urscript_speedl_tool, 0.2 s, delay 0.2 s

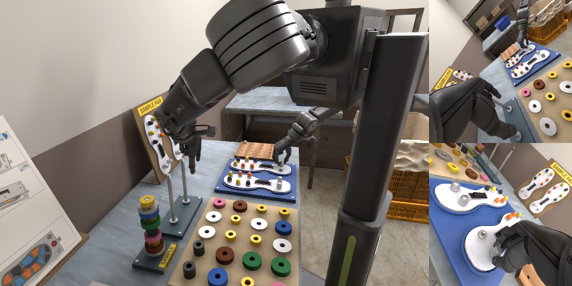R 269 530 985, 0 100 0, -100 0 -7, 11, tips 9 25 104, 20 50 105, 5 48 106, -8 36 47, -18 35 42. L -63 334 631, 0 100 0, -14 0 -99, 38, tips 13 -5 104, 12 -73 105, 5 -36 63, -9 -33 55, -18 -33 50. Base. Camera 572, -1 40 92, 100 3 0

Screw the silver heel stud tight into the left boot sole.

speedl(in_tool([-0.004, 0.002, -0.013, 0.00, 0.00, -0.11]), a=5) # right
rq_move(198) # right
set_thumb([0.001, -0.018, 0.001]) # right
set_index([0.001, 0.011, 0.002]) # right
set_middle([0.001, 0.011, 0.002]) # right
set_ring([0.000, 0.000, 0.000]) # right
set_little([0.000, 0.000, 0.000]) # right
speedl(in_tool([0.000, 0.000, 0.000, 0.00, 0.00, 0.00]), a=5) # left
rq_move(136) # left
set_thumb([0.000, 0.000, 0.000]) # left
set_index([0.000, 0.000, 0.000]) # left
set_middle([0.000, 0.000, 0.000]) # left
set_ring([0.000, 0.000, 0.000]) # left
set_little([0.000, 0.000, 0.000]) # left
set_base([0.000, 0.000, 0.00])
